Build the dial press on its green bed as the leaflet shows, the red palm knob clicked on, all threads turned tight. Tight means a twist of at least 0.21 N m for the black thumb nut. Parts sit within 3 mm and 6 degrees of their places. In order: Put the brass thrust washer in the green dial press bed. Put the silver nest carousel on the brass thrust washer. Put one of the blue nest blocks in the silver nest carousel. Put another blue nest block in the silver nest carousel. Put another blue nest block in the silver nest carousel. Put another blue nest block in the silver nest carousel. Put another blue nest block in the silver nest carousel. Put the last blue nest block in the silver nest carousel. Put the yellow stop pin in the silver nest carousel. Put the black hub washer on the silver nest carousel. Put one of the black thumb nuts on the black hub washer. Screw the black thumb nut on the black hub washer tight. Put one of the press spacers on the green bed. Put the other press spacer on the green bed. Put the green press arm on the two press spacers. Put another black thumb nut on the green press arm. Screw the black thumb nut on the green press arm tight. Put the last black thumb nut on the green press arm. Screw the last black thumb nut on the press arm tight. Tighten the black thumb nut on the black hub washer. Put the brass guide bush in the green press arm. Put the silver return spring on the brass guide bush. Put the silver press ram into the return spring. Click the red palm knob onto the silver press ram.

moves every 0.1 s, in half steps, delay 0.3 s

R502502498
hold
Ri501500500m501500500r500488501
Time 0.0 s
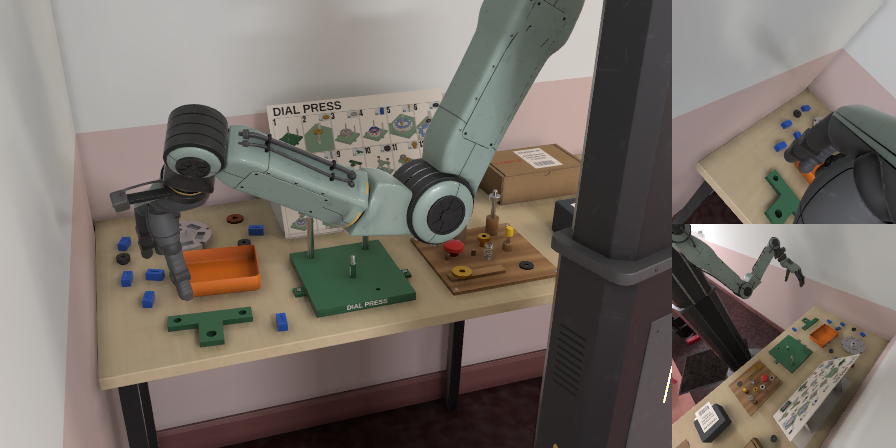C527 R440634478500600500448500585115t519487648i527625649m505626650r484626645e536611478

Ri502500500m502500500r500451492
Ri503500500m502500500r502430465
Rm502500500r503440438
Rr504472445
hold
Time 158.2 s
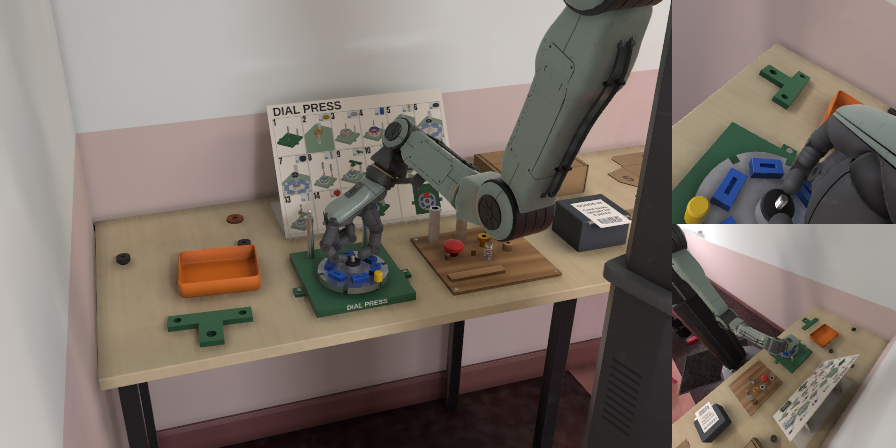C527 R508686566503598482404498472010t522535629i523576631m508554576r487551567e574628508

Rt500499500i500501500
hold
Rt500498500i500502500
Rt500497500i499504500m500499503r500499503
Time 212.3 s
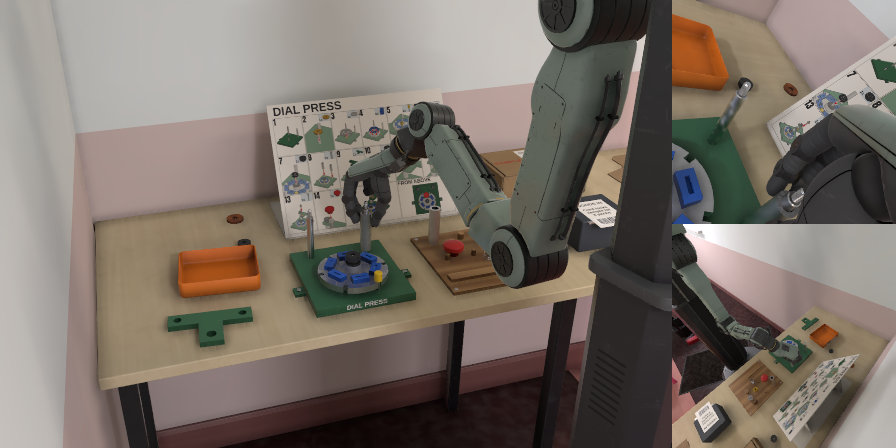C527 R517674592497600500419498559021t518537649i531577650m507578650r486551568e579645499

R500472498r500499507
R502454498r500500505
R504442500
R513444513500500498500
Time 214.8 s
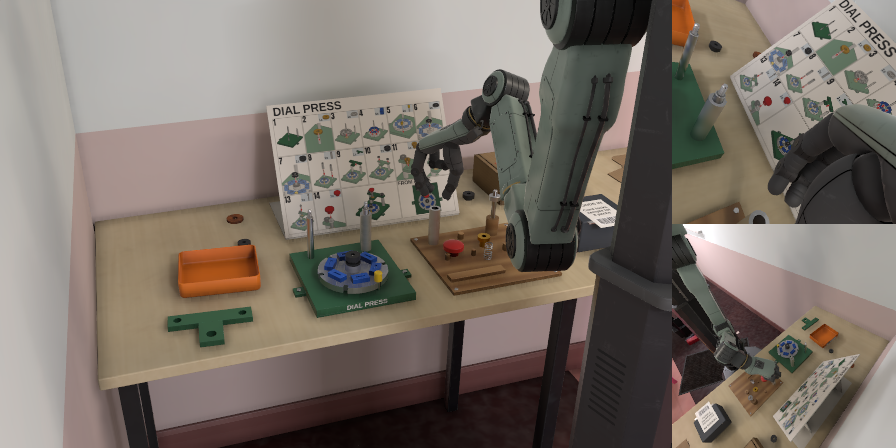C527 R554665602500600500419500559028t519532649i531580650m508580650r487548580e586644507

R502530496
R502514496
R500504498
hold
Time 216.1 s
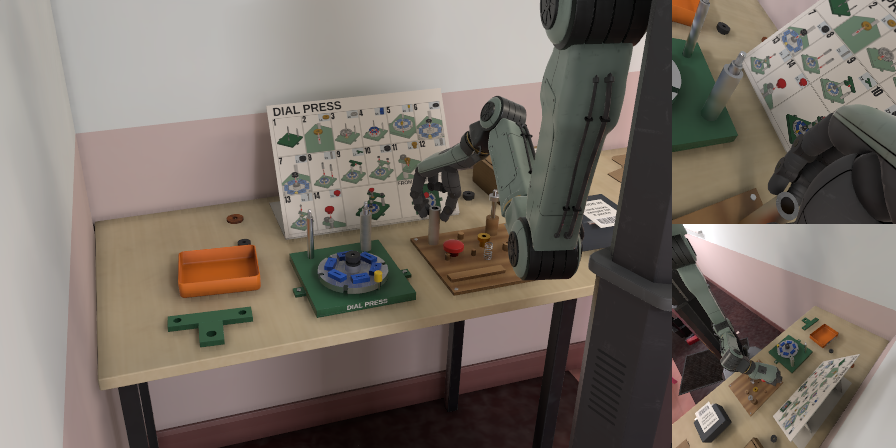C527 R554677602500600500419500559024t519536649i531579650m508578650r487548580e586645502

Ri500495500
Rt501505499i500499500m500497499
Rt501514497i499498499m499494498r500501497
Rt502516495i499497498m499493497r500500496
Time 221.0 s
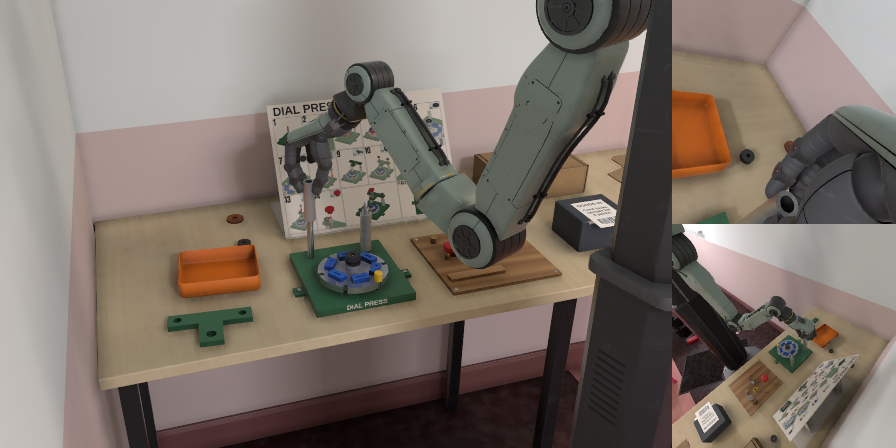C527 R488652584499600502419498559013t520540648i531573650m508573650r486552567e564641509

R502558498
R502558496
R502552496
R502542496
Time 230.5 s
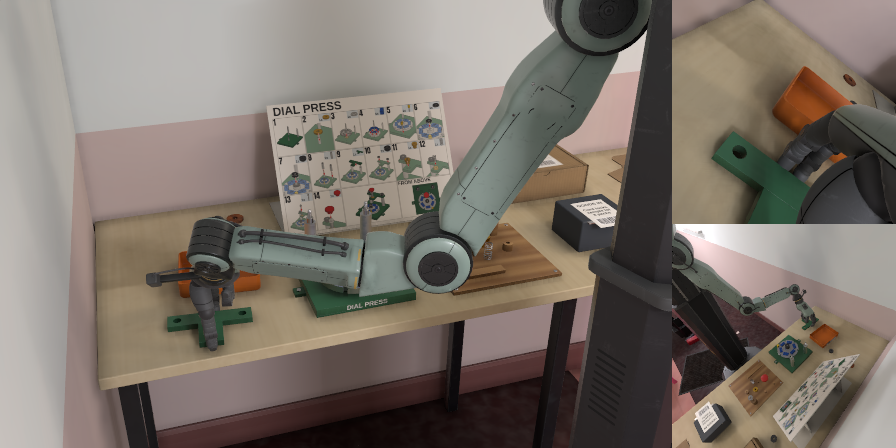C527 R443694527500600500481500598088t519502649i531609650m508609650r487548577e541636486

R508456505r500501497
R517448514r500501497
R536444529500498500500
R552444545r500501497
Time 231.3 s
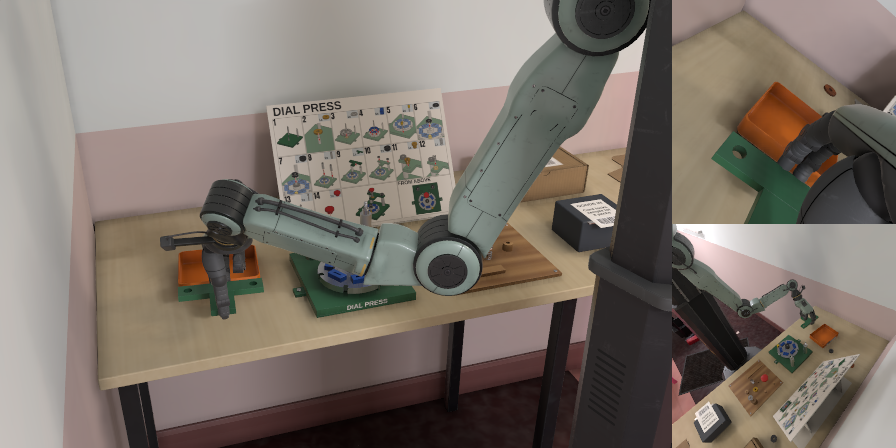C527 R450679534500600500480500598087t519502649i530608650m509608650r487550570e546639488

R571462562
R573464563502498500500
R573466563502498500500
R573466563502498498500
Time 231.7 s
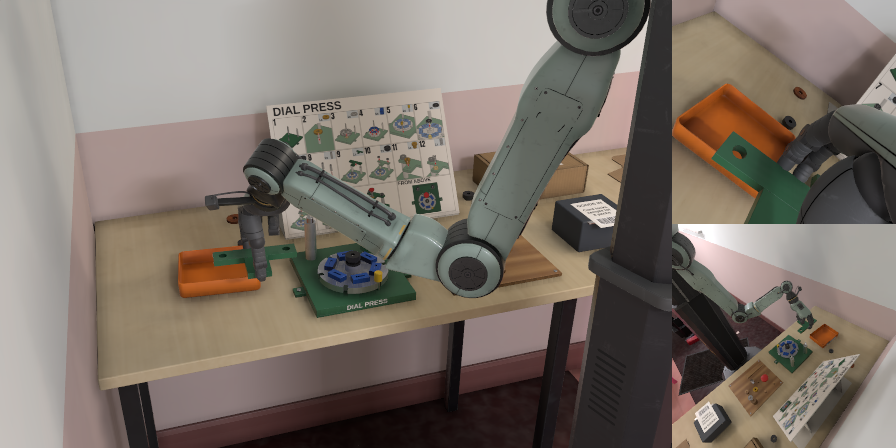C527 R466669547500600499477501597087t519502649i530608650m509608650r486552567e556642491

R573468563500496498500
R573470563
R569474558502498500500
R562480554502498500500
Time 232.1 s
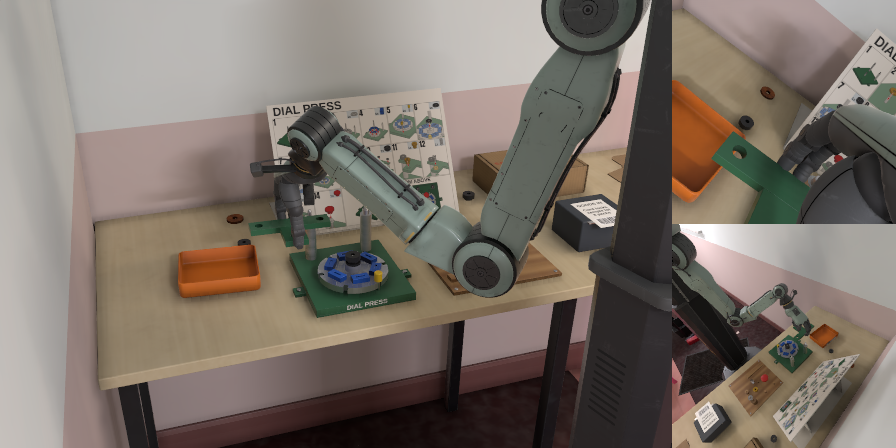C527 R482661562500600500475500597087t519502649i530608650m509608650r486552567e563644494

R550486543502498498500
R539492534
R526500522
R517504512
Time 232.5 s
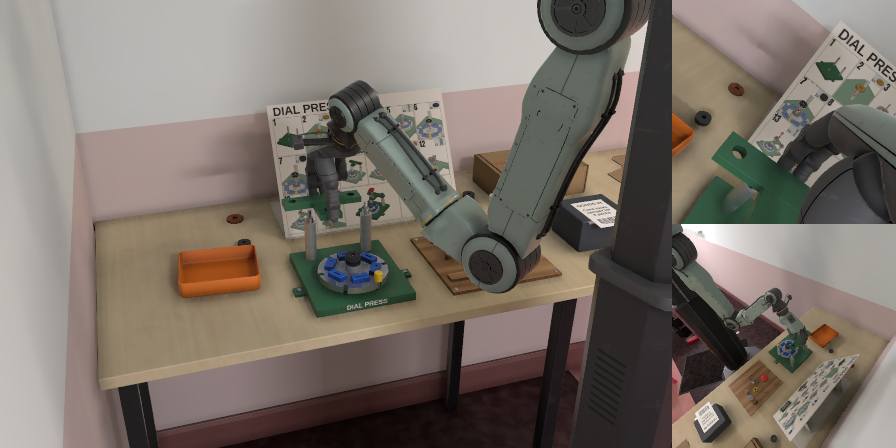C527 R497655575499600499472500596087t519502649i530608650m509608650r486552567e568644497

R510504503
hold
hold
hold
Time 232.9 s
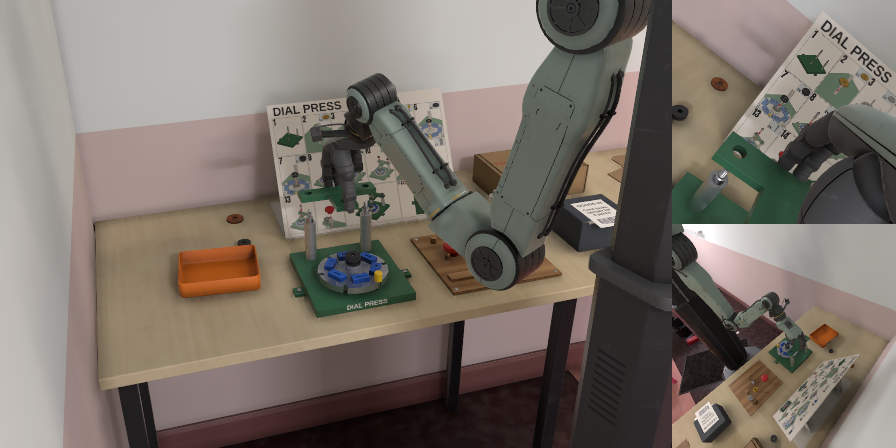C527 R504655581500600500472500596087t519502649i530608650m509608650r486552567e570644498

hold
R500512498500498502500
R500526500
R502536498
R500536498
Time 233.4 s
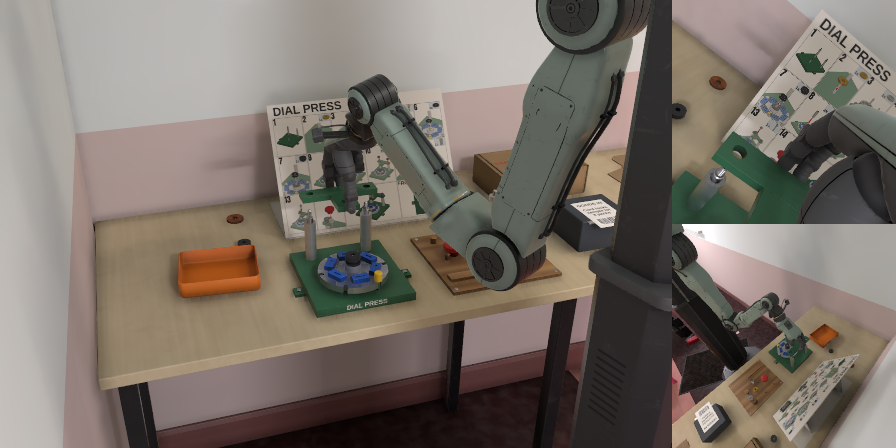C527 R504655581500600500472500596087t519502649i530608650m509608650r486552567e570644498

R500528498502498502500
R502520496
R502514496
R500508498
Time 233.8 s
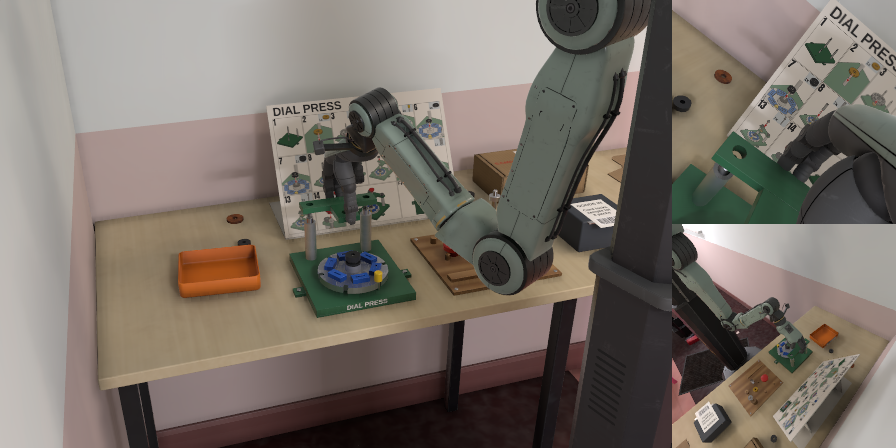C527 R504662582500600500471500596087t519502649i530608650m509608650r486552567e572645496

R500506498
R502506496
R502504496
hold
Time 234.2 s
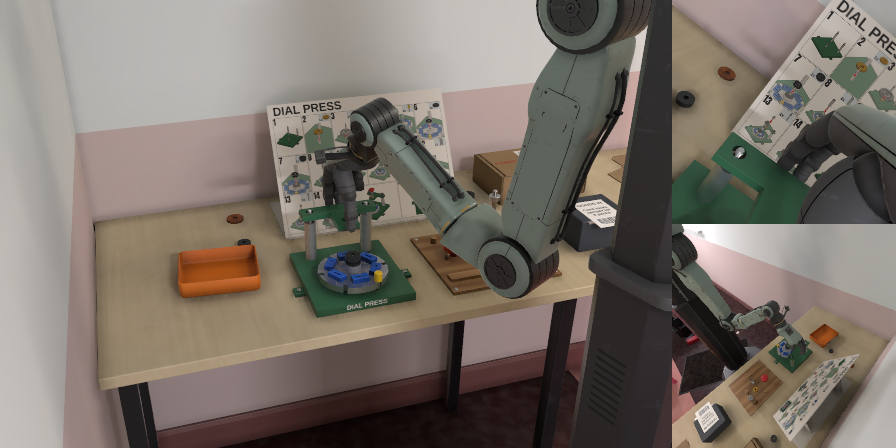C527 R504666582499600500470500595087t519502649i530608650m509608650r486552567e574645494

hold
hold
hold
R500506498
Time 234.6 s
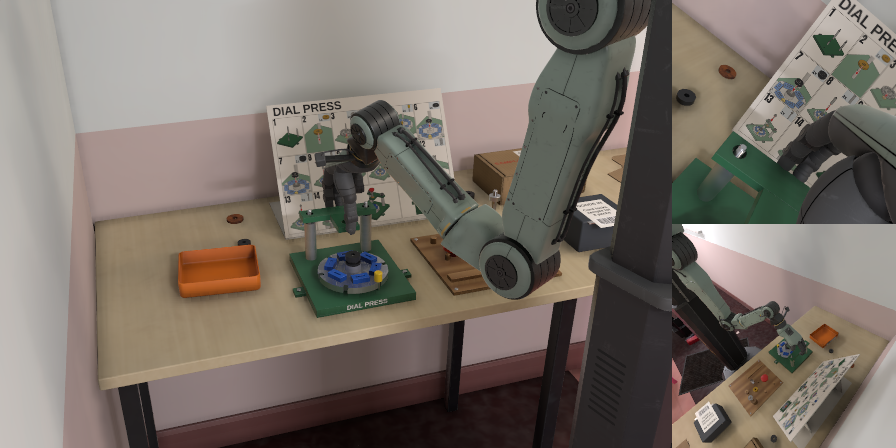C527 R504667582499600500470500596087t519502649i530608650m509608650r486552567e574645494

R502512498
hold
hold
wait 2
Rt500527499
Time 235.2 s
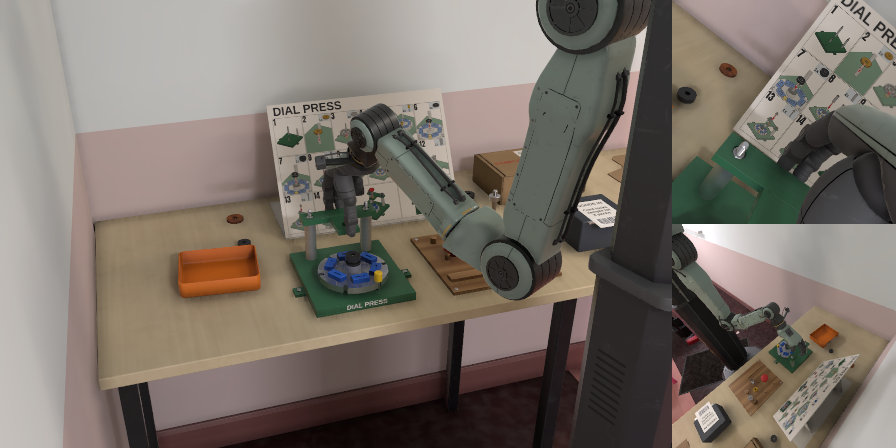C527 R504668582499600500470499596087t519502649i530608650m509608650r486552567e575646493

hold
R500502498t500517500i500492500m500491499
Rt500504500i500498500m500498500
Rt501500500i500501500m500501500
Rt501500500
Rt500500501i500501500m500501500
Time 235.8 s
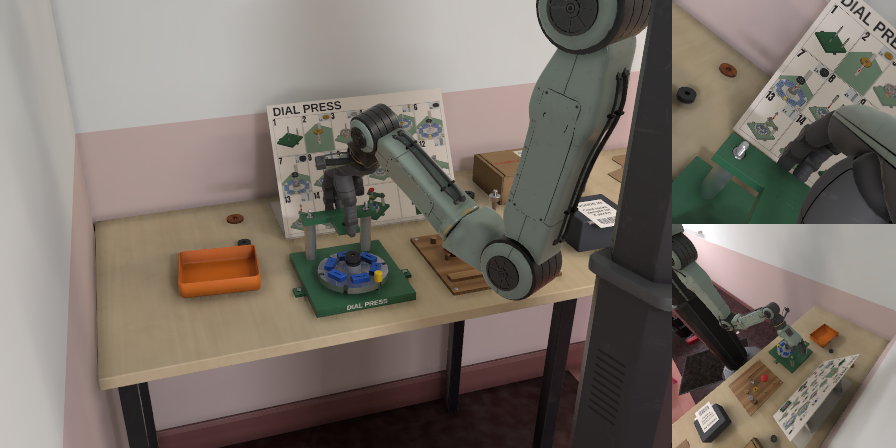C527 R504668582499600500470499596088t519501648i531608650m509608650r486552567e575646493

Ri500501500m500501500
Rt500497500i500504500m500504500
Rt500497500
hold
Rt500499500i500501500m500502500r500498505
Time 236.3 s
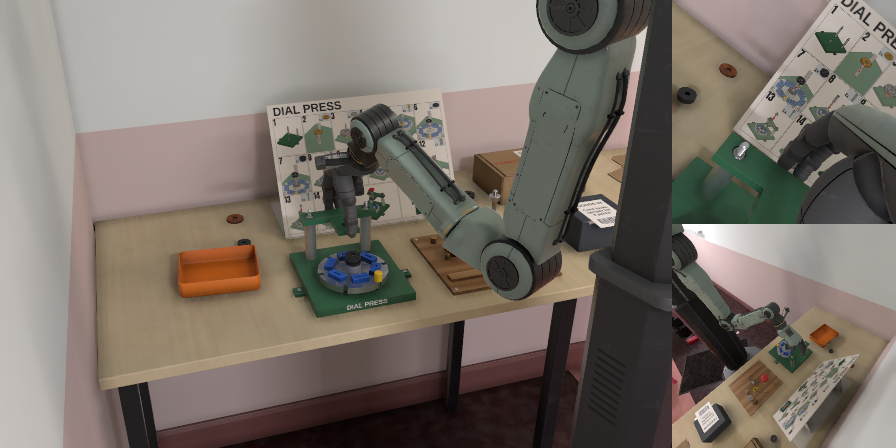C527 R504668582499600500470499596092t519499649i531610650m509610650r486552567e575646493

R502498496t500501500i500501500r500497508
R502490496r500497509
R500484498t500501500r500499506
R500482498r500499505
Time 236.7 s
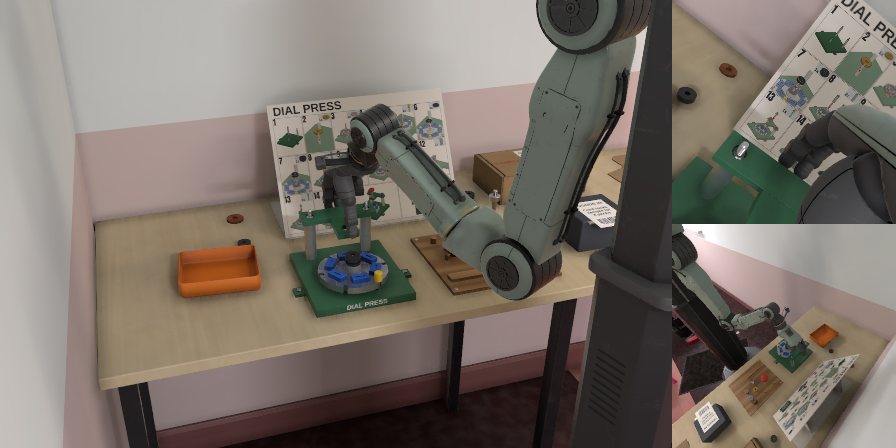C527 R504668582499600500470499596099t519496649i531614650m509614650r487551570e575646493

R500486498
Rr500500502
hold
hold
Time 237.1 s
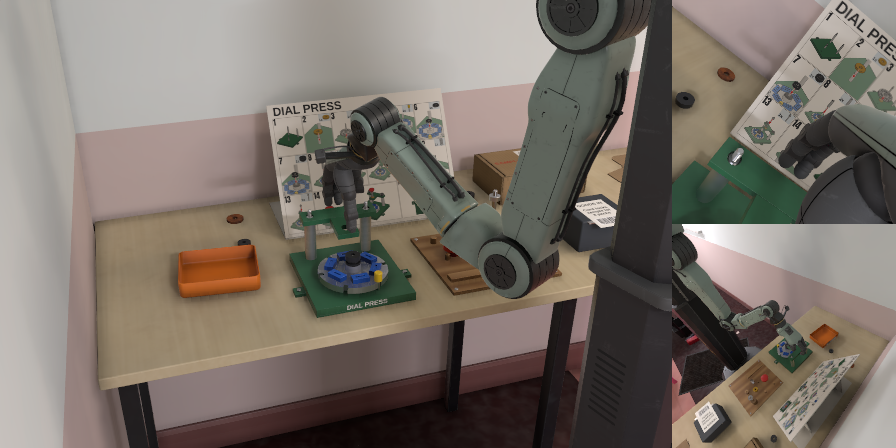C527 R504665582499600500470499595098t519497649i531614650m509615650r487548578e574645494

hold
Rt500498500i498503500m499489499
Rt500495500i494506500m498467488
Rt500492499i492509499m498446463
Rt500492499i492507499m500452448
Ri494504499m501474455
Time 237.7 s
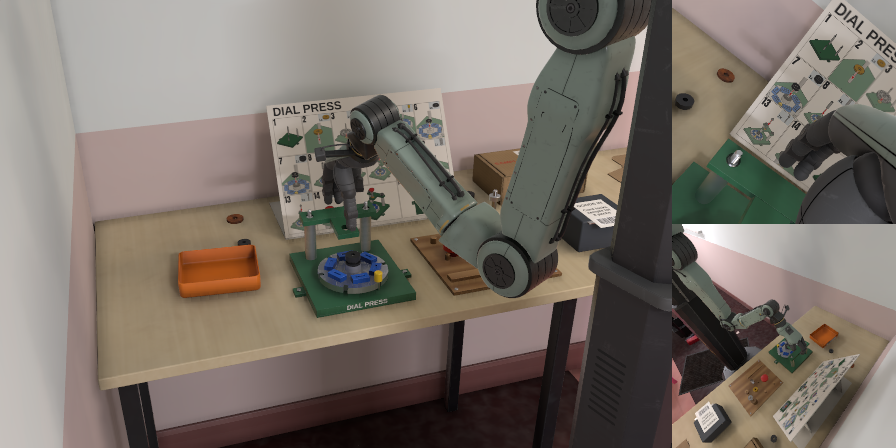C527 R504664582499600500470499595097t519496649i530616650m508608649r487548580e573645495

Rm501492477
Rm501499491
hold
Rt500504501i500495501
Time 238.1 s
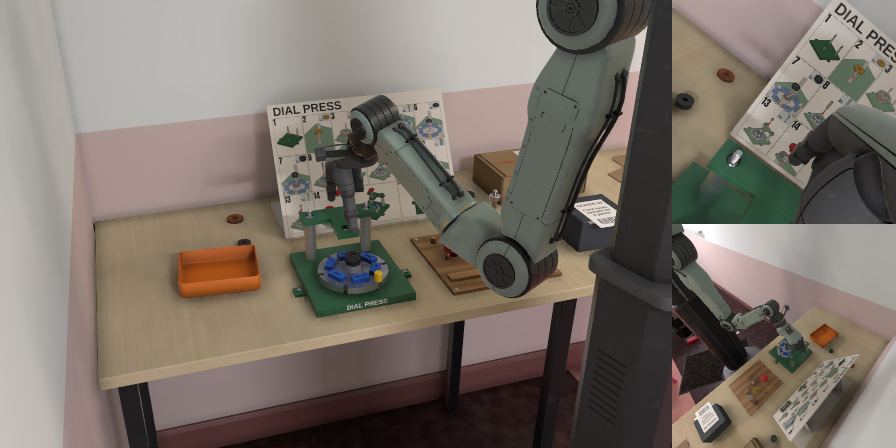C527 R504664582499600500470499596082t519488648i520624649m507553594r487549580e574645495

R509498493t500508501i500490502
R519492488t500511501i500487501
R537484489t500512501i500488501
R556480497500498498500t500511500i500489500
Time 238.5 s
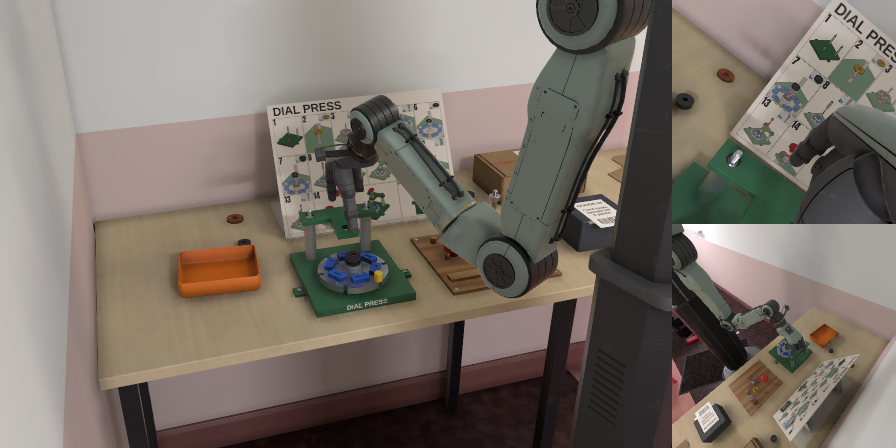C527 R504664582499600500470499595079t519489648i519622649m508553589r487549580e574645495

R577482511t500511500i500490500
R588484524500498500500t500510500i500489500
R591488536t500510500i500489500
R590490546500498498500t500510500i500489500
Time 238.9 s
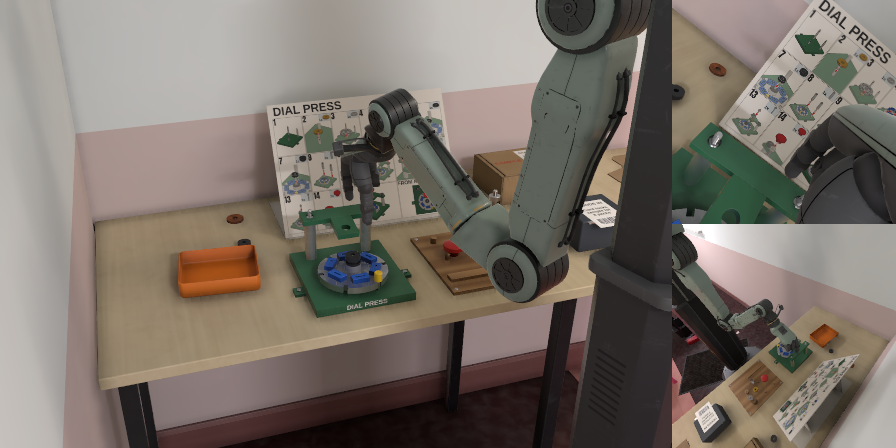C527 R513660581499600500469499595056t519504649i520606650m508553589r487549580e577646492

R588492552500496498500t500509500i500489500
R585496558t500509500i500495500
R583498562500498498500t500504500
R581500563t501509498i501489498m500500499r500500499
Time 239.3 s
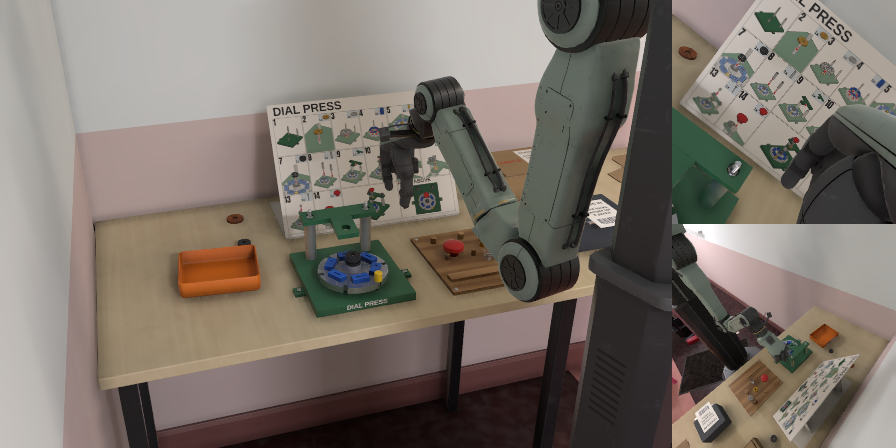C527 R534657590499600500468499595037t519516649i520592650m508553589r487549580e581646492

R576502567500498500500t500500499i500498500m499500500r500500501
R572504571t500502500m500500501
R570508572502498498500t500507499i500495499m500499500r500500499
R568510574502498498500t500499501i500501500m500500501r500500499
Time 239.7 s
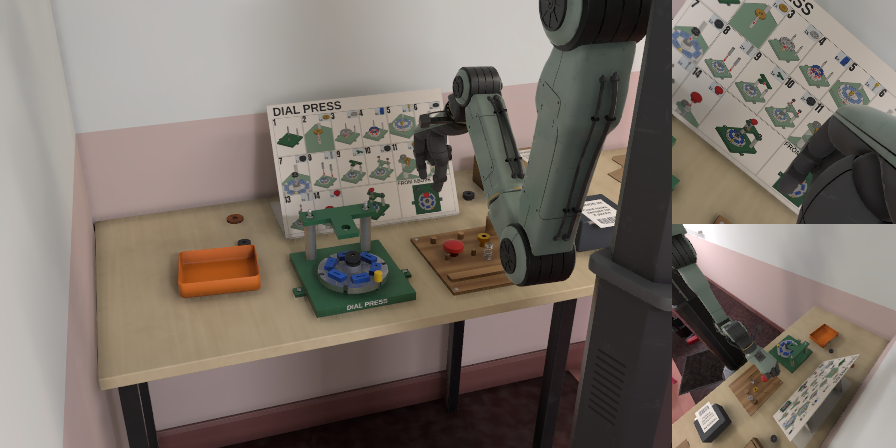C527 R552657604499600500466500594023t520525648i520583649m508553589r487549579e583645500

R564514576t500500501
R561516580502498498500r500500501
R555520581
R549526583502498500500i499501500
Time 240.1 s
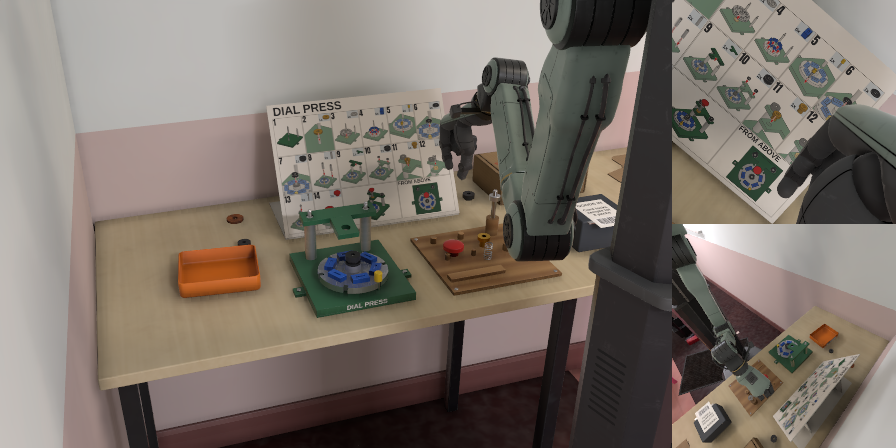C527 R567659620499600500464500593021t520527648i520583649m508552589r487549579e586642513

R541532582502498500500
R533538581502498498500
R522542572502498498500
R508546563
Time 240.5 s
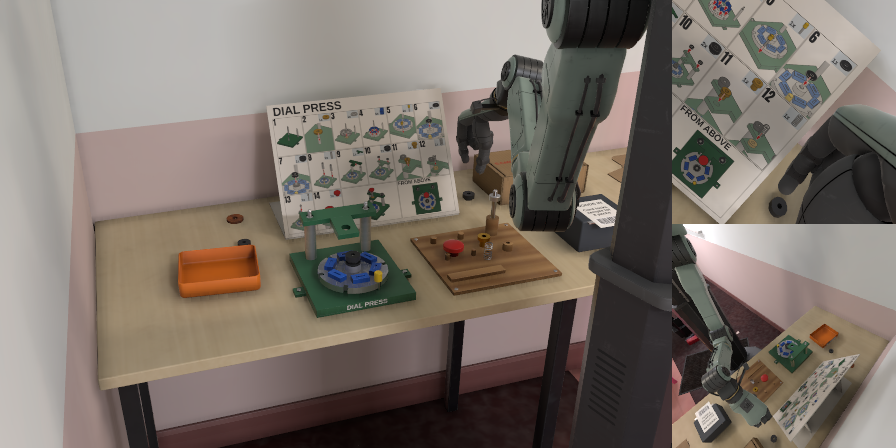C527 R580664639499600499462500592024t520526649i520586650m508553590r487549580e591636527

R498546548502498500500
R491540531
R488532519m500500499
R487522509
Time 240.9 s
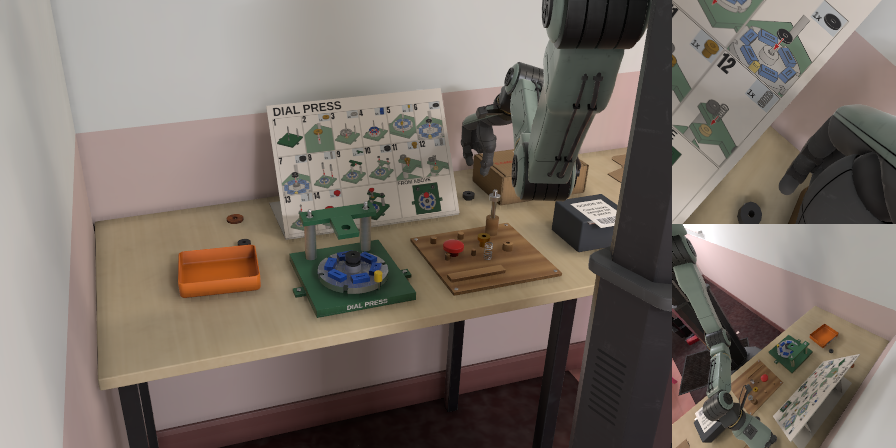C527 R584673655500600499460501592024t520526649i520586650m508553590r487549580e594628540

R492512501
R496504498502500498500
hold
hold
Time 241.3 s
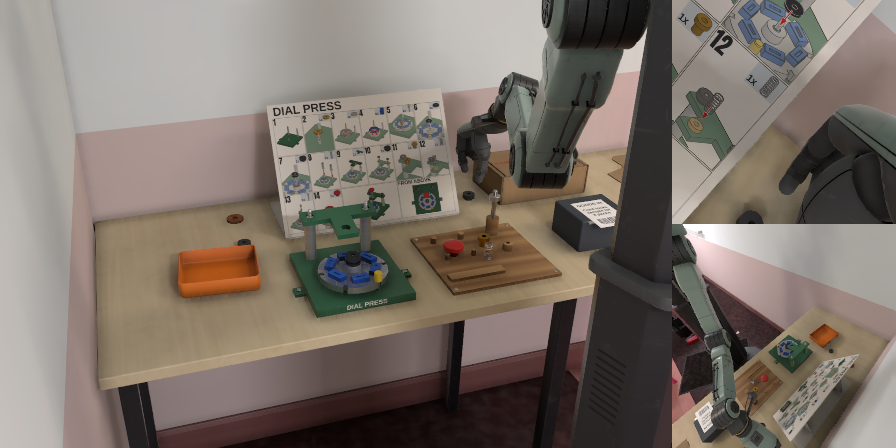C527 R582680660500600499460501592024t520526649i520586650m508553589r487549580e593624545

hold
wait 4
R500516498
R500534498
R500548496
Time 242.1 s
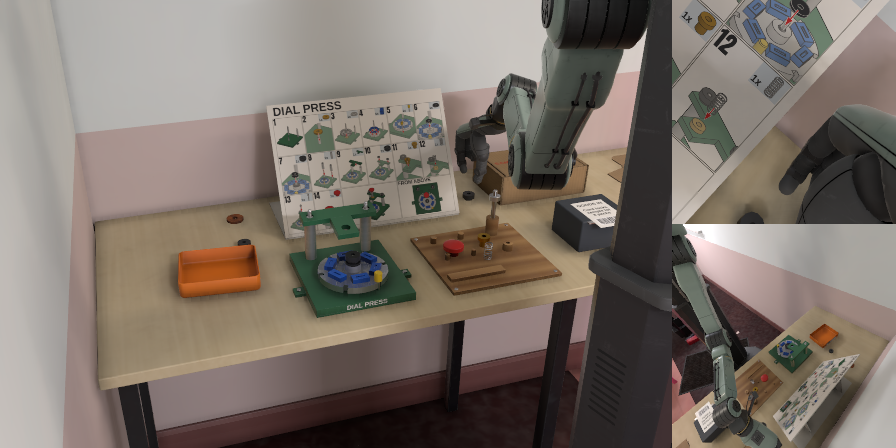C527 R582680660500600500460500592024t520526649i520586650m508553589r487549580e593625545

R500550496
R500542496
R500528496
R501512494
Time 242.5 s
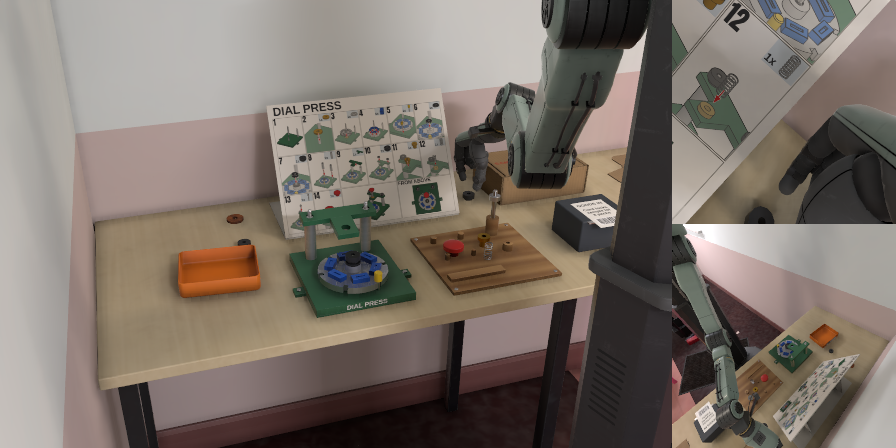C527 R582687660500600500460501592024t520526649i520586650m508553589r487549580e593625545

hold
hold
R502500496t500505499i500497500
Rt500507499i500496500
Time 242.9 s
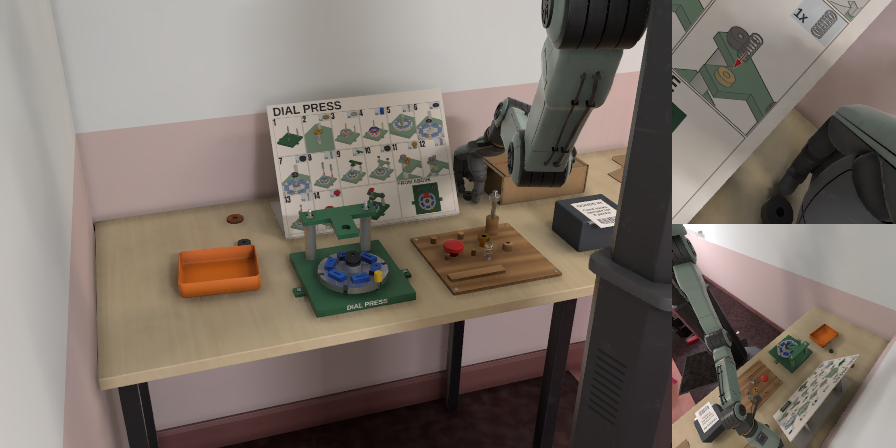C527 R582693660500600500460501592024t520526649i520586650m508553589r487549580e593624545

hold
Ri501496500
Rt500502500i501496500
Rt500502500i501496500
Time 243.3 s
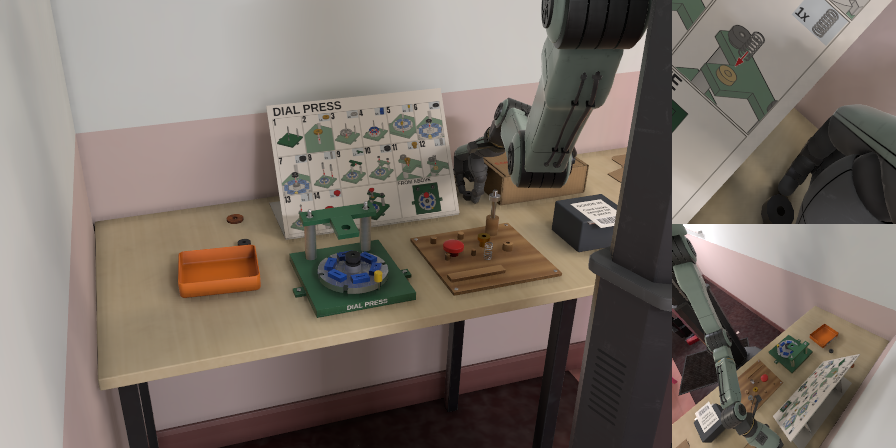C527 R582694660500600500460500592019t520530648i520584650m508553589r487549580e593624545

Rt500503500i500496500
Ri500496500
Rt500499500i499500500
Rt500505499i500495499m500500499r500500498
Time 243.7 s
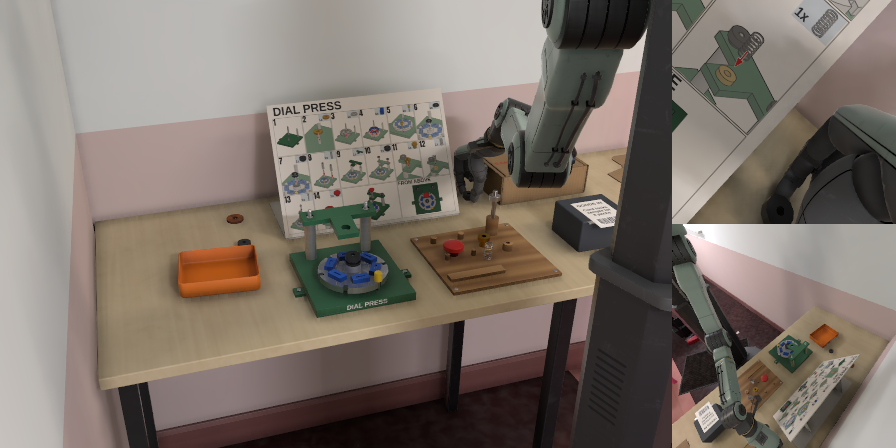C527 R582693660500600500460500592014t520533648i521580650m508553589r487549580e593624545

Rt501511497i502489497m500500496r500500496
Rt501514496i502486496
R500492496m500500496r500500496
R500480496t501514497i502486496m500500496r500500497
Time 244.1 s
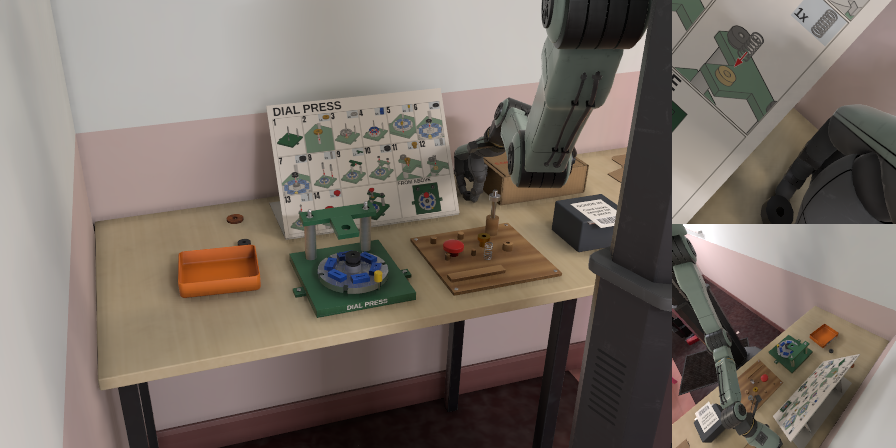C527 R582693660500600500460500592013t520534648i520579650m508553589r487549580e593624545

R500460498500498502500m500500496r500500497
R500438496m500500496r500501497
R501420490500496500500m500500496r500501497
R500408482500494500500
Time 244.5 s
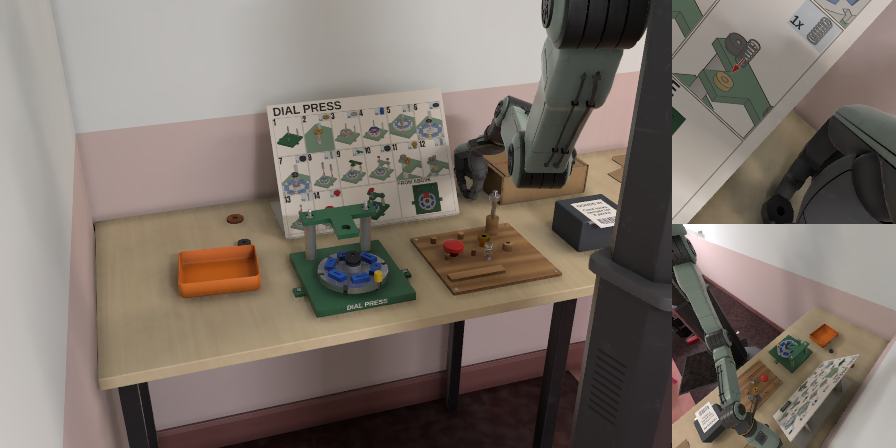C527 R582691660500600500460500592010t520536648i521577650m508553584r487549574e593625545

R497402470500494500500m500500497r500501497
R494406453498494500500
R489416439498494500500m500501498r500501497
R486426427498494502500
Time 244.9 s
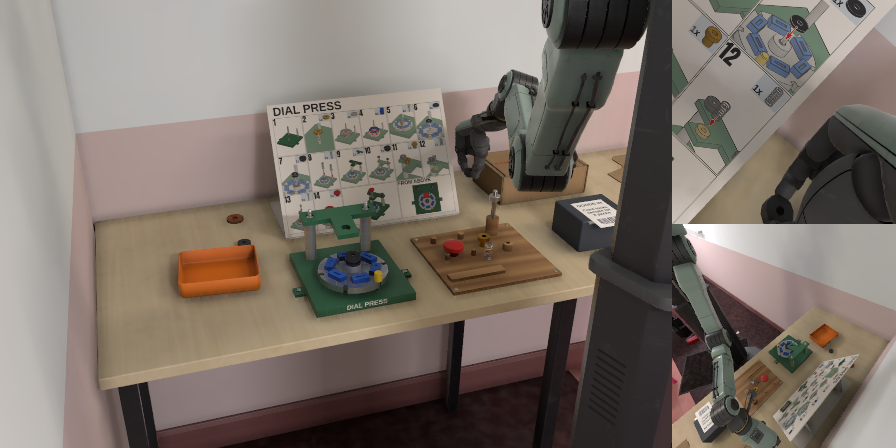C527 R581674658500600501457499590010t520536648i521577650m508553579r487550571e593626543

R481438416498494502500
R476450410498494502500
R466462407496492500500
R458470406496492500500
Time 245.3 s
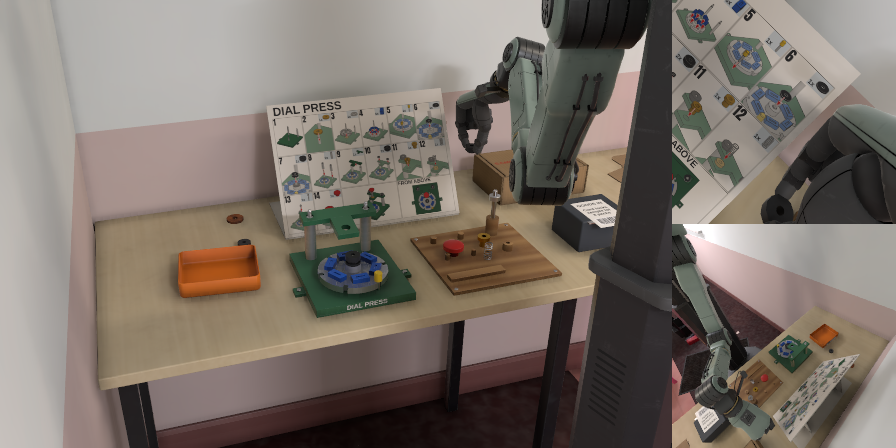C527 R579655646500600501453499588011t520536648i521577650m508554576r486551568e592630537

R450480407496494502500
R442490411496494502500
R433496416498492500500
R424502423498492500500
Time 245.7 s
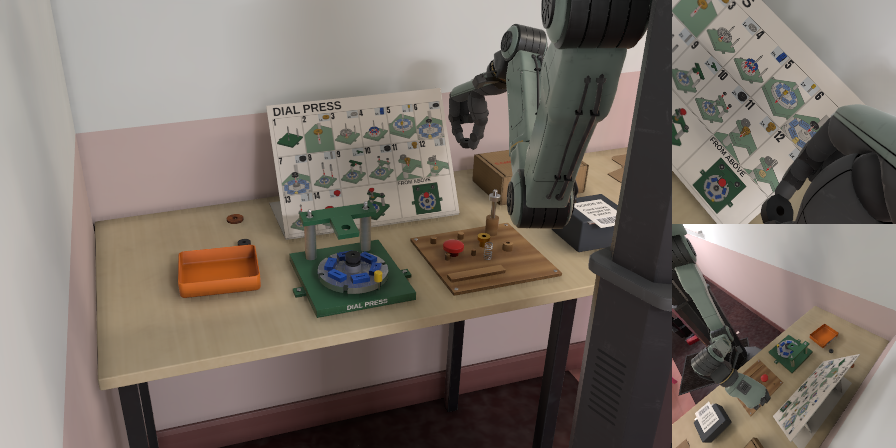C527 R571645626501600501449499586011t520536648i521577650m508554576r487551567e589636527

R416510432498494502500
R411514442498494502500
R408518452498492502500
R405522457
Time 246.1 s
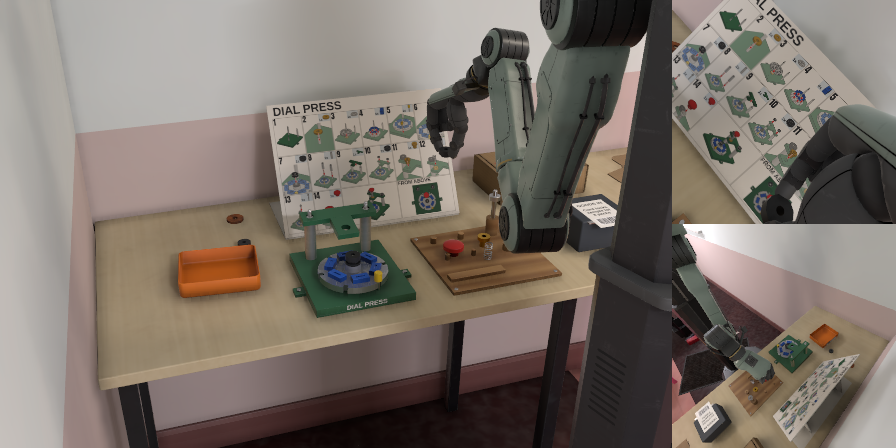C527 R556643608501600501445500583011t520536648i521577650m508554576r487551567e584641516

R411522466500494500500
R418524473500494500500
R432524480500494502500
R447522485
